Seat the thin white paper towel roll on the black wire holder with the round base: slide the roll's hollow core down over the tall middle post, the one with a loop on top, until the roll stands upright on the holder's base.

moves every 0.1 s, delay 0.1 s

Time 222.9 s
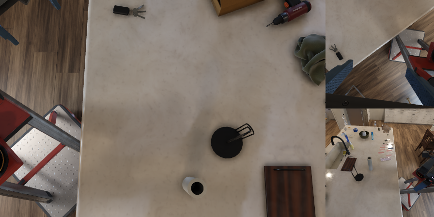C578 R418679342501600500429500429128e355662277

hold
R507504493497501498500
R519511482493501496500
R529517471490502494500
R536520464488503492500
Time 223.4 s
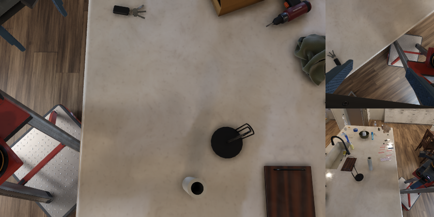C578 R424682337505600493428499430128e355662277

R539521462486503490500
R540522461485503490500
R539521461485503490500
R540520460485503490500
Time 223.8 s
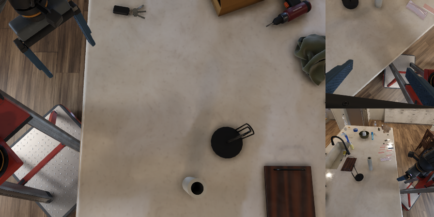C578 R443693318518594470424494435128e355662275

R539520462486503490500
R540521461486503489500
R539520462485503489500
R539519462485503490500
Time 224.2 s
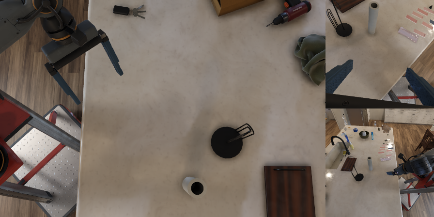C578 R460702302529582450420493441128e357662274

R539519462485503490500
R539520461485503490500
R539519463486503490500
R539519463486503490500
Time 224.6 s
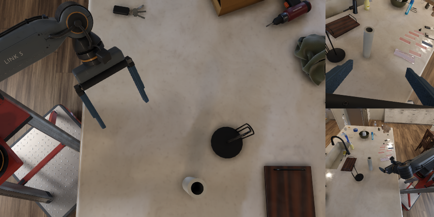C578 R475709288536567435416492446128e361663275

R539519462485502490500
R538519463485502490500
R538519463485503490500
R538519464485503490500
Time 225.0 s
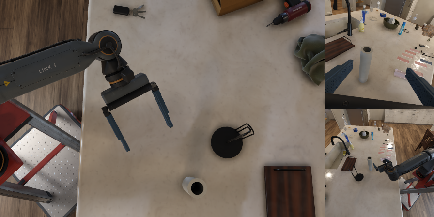C578 R492717272540546421413493451128e371666277

R538518463485503490500
R538518464486502490500
R538518464486502490500
R537518464485503490500
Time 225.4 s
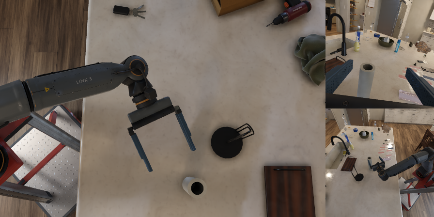C578 R511726254541520411410497457128e390677280

R533517469486502491500
R527514475489501493500
R518508483493501495500
hold
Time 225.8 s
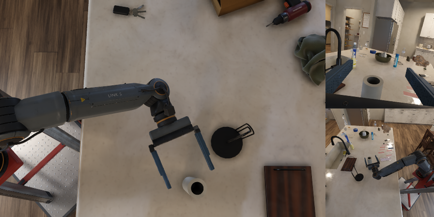C578 R523732243539501408408500461128e404687279

R501500499
hold
R500501500500500500472
R502507497
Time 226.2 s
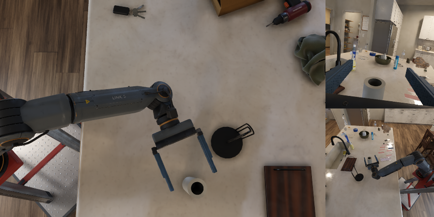C578 R523732243539500408408500461128e405687279

R505518491
R507530484
R509537480500499500500
R510539480
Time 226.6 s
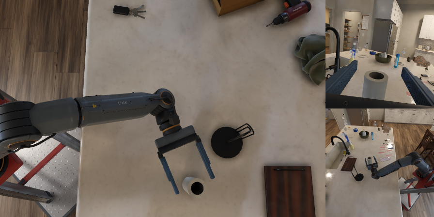C578 R526744237539500408408500461100e410692278

R509538481
R508531484
R505523488
R503513493
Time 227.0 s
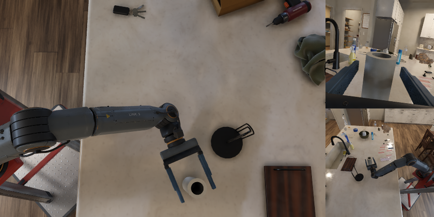C578 R530758230540500408408500460100e416699275

R501505498
R500500500
hold
R500500500500500500460
R500500500500500500460
R500500500500500500460
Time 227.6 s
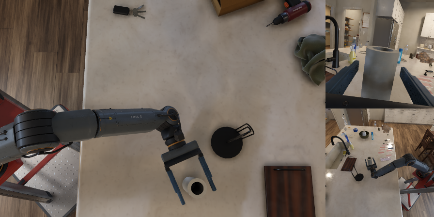C578 R530759229540500408408500460100e417700275

hold
R500500500500500500460
R500500500500500500472
hold
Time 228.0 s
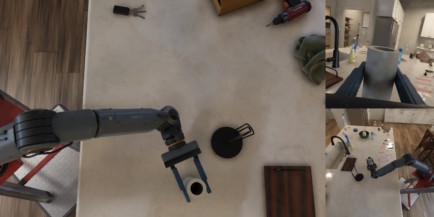C578 R530759229540500408408500460063e417700275

hold
hold
R500492501500499500500
R501481501500498500500
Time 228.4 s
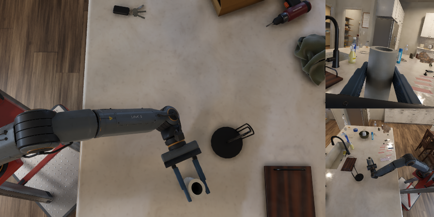C578 R531758229540500408408500460053e417699275

R505467504500494500500
R511457509500489500500
R515451515500486500500
R518451518500485500500
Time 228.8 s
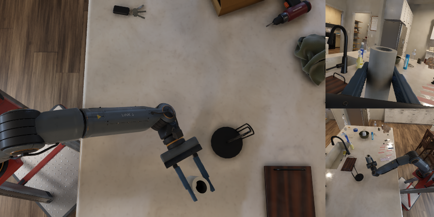C578 R535741233553500415415500447051e408689273

R520450520500485500500
R520451521501485500500
R521451522501484500500
R520450521500484500500
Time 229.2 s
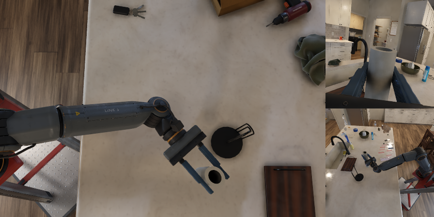C578 R543719243571501429429500429052e397680271

R521450521500484499500
R520451522500484499500
R521450522500484500500
R520450522500484500500
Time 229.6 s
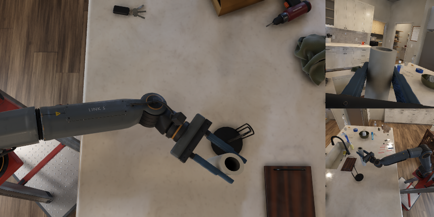C578 R552697252585500447447500415052e391675269

R520450522500483500500
R519450522500484500500
R517456520500486500500
R514464517500488500500
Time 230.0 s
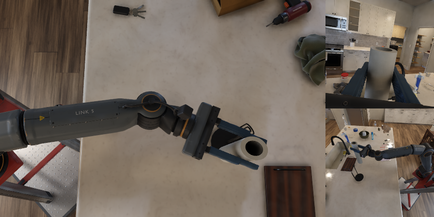C578 R559678261594501465465500406052e389673267

R509475510500492499500
R504490504500496499500
hold
hold
